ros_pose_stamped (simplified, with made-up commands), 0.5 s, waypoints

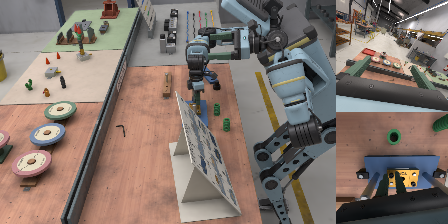R 466 46 77, -1 0 -100, -22 98 1, 18. L 412 410 512, 99 -11 -7, -10 -98 16, 110. Base. Camera 477 1587 1013, 7 -84 -54, -100 -5 -7
right_pose: {position: {x: 0.4664, y: 0.0456, z: 0.0765}, orientation: {x: 0.110, y: -0.994, z: -0.002, w: 0.004}}
right_gripper: {position: 0.0180}
left_pose: {position: {x: 0.4123, y: 0.4098, z: 0.5124}, orientation: {x: 0.731, y: 0.018, z: 0.676, w: 0.093}}
left_gripper: {position: 0.1100}
base: {forward: 0.0000, left: 0.0000, turn_left: 0.000}

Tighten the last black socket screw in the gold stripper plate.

right_pose: {position: {x: 0.4664, y: 0.0448, z: 0.0767}, orientation: {x: -0.038, y: -0.999, z: -0.004, w: 0.003}}
right_gripper: {position: 0.0004}
left_pose: {position: {x: 0.4123, y: 0.4101, z: 0.5124}, orientation: {x: 0.731, y: 0.018, z: 0.676, w: 0.093}}
base: {forward: 0.0002, left: 0.0002, turn_left: 0.000}
